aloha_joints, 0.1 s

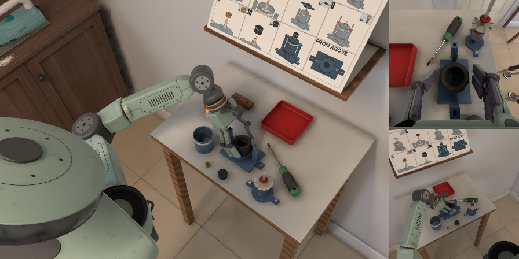R joints -72 81 77 111 65 82 51, 663 1 64, 0 -60 -80, -100 0 0, 78. Torso joints 597. Base. Camera 140 -396 1064, 38 45 -81, 66 -74 -10
[-1.265, 1.419, 1.341, 1.941, 1.129, 1.438, 0.888, 0.65, 0.597, 0.000, 0.000, 0.000]

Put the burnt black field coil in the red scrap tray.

[-1.267, 1.417, 1.344, 1.945, 1.134, 1.435, 0.888, 0.65, 0.597, 0.000, 0.000, 0.000]
